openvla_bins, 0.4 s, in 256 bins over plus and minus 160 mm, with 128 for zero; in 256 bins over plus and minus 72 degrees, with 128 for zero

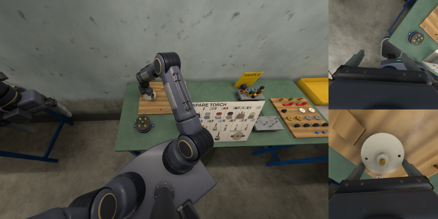R -141 -106 918, 0 51 86, 81 51 -30, 110. L -408 43 389, 0 52 86, 85 -45 27, 110. Base. Head -32 59. Camera 765, 0 -51 -86

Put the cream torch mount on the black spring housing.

137 118 136 128 128 128 255 128 128 128 128 128 128 255 128 128 128 128 128
